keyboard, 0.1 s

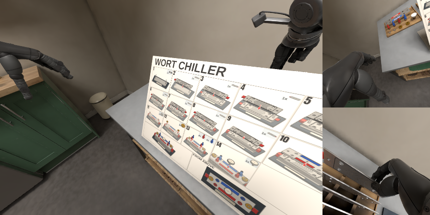R 385 233 385, 0 100 0, 71 0 71, 0, tips 15 41 124, 24 54 125, 6 53 125, -10 41 57, -21 40 52. L -368 110 295, 0 100 0, -44 0 -90, 96, tips 15 12 123, 21 -106 124, 4 -106 125, -13 -107 122, -28 -104 102. Base. Head 28 23. Camera 365, -11 66 74, 99 17 0

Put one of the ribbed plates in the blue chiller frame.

R> a13 r16 s13 q2
